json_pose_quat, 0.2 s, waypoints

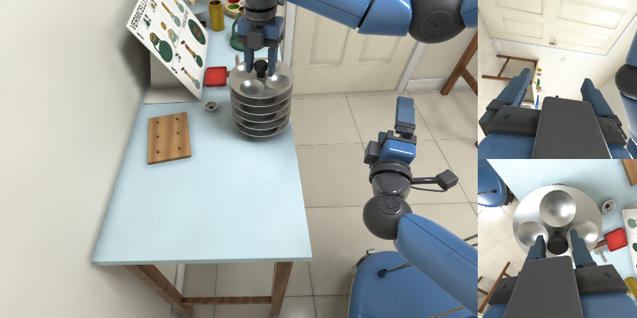R 668 -286 1014, 0 0 -100, 100 -1 0, 46. L 351 -197 1000, 0 -100 4, -2 4 100, 94. Base. Camera 482 305 1442, 26 -56 -79, -94 -34 -6
{"right": {"position": [0.668, -0.286, 1.014], "rotation": [0.003, -0.712, -0.702, 0.000], "gripper": 0.046}, "left": {"position": [0.351, -0.197, 1.000], "rotation": [0.720, 0.694, -0.009, 0.008], "gripper": 0.094}, "base": [0.000, 0.000, 0.000]}

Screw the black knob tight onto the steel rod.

{"right": {"position": [0.669, -0.286, 1.014], "rotation": [0.003, -0.713, -0.702, 0.000], "gripper": 0.006}, "left": {"position": [0.350, -0.197, 1.000]}}
